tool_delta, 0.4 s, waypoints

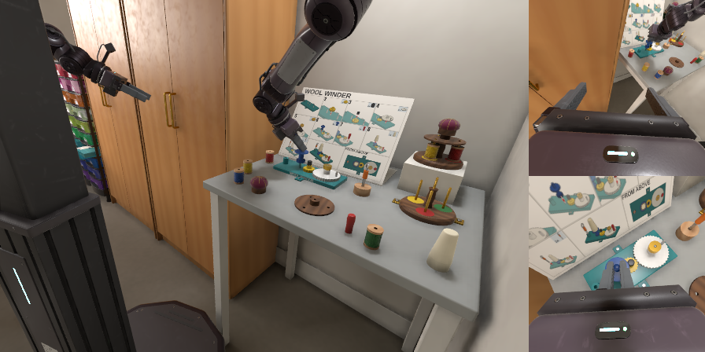R 139 253 838, 61 76 23, 35 0 -94, 10. L -400 120 898, 84 49 22, 30 -8 -95, 110. Base. Camera 347, 2 40 92, 100 -5 0

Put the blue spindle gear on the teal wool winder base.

R496500505500500500490 L500500500500500500500
